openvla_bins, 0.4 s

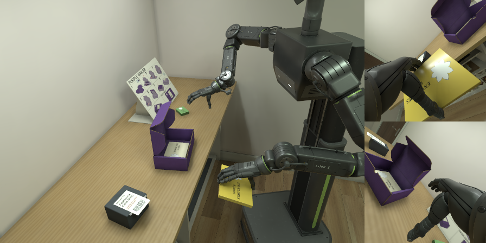R 90 -82 1388, -34 85 40, -90 -17 -39, 81, tips 13 -23 96, 17 101 96, 3 102 98, -11 102 95, -24 99 77. L 187 218 926, -24 83 50, 95 31 -5, 81, tips 14 23 97, 18 -99 98, 4 -99 100, -10 -99 98, -24 -92 83. Base. Camera 1629, -7 -85 -53

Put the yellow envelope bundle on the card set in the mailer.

128 128 128 128 128 128 255 128 128 128 128 128 128 128 128 128 128 128 128 128 128 128 97 102 188 127 124 133 255 128 128 128 128 128 128 128 128 128 128 128 128 128 128 128 128 128 128
